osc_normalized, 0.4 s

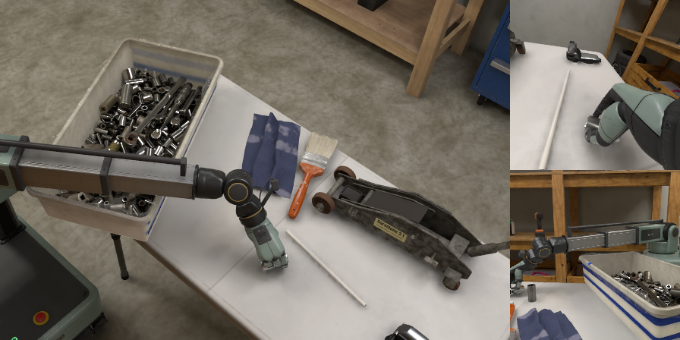R 787 477 764, 17 30 -94, 87 -50 0, 15, tips 15 25 124, 15 66 126, 6 44 69, -10 40 61. Camera 1198 -208 2061, -38 51 -77, 76 65 5

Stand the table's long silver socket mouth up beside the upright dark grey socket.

[-0.026, -0.048, 0.171, 0.000, 0.000, 0.000, 1.00, 0.000, 0.000, 0.000, 0.000, 0.000, 0.000, 0.001, 0.001, -0.020, 0.000, 0.003, -0.010]
